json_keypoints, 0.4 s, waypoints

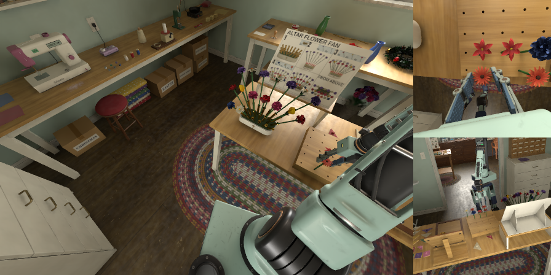R 459 -277 141, 15 4 -99, -2 -100 -4, 50. Base. Camera -12 158 787, 54 18 -82, 32 -95 0
{"arm": {"points": [441.0, -282.1, 260.0, 460.0, -242.5, 143.0, 458.5, -312.3, 139.9]}, "base": [0.0, 0.0, 0.000]}

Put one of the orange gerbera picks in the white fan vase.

{"arm": {"points": [441.0, -282.1, 265.0, 460.0, -245.4, 147.9, 458.5, -309.4, 145.1]}, "base": [0.1, 0.0, 0.000]}
